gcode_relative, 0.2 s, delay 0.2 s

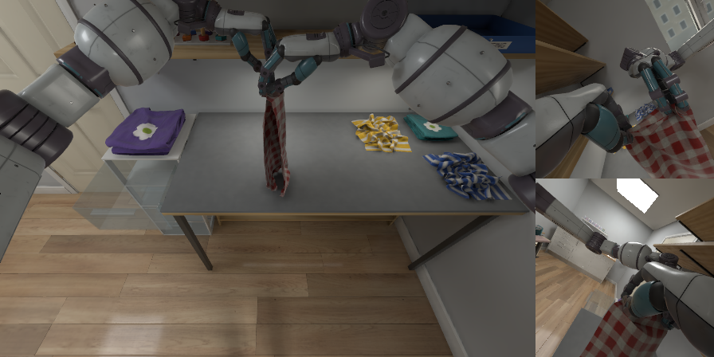R 671 -20 1238, 4 47 -88, 6 88 48, 0, tips 25 77 144, 30 89 154, 4 57 153. L 792 -3 1253, -1 -47 -88, -2 88 -47, 0, tips 23 -41 154, 29 -61 154, 10 -59 154. Base. Head 0 49. Camera 162 0 1494, 66 0 -75, 0 -100 0

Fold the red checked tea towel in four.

T1 G91 G1 X-2.0 Y-17.5 Z20.0 A1.3 B-0.4 C0.1 S0.0
T2 G91 G1 X-1.9 Y-18.3 Z20.3 A-1.5 B-0.3 C0.0 S0.0
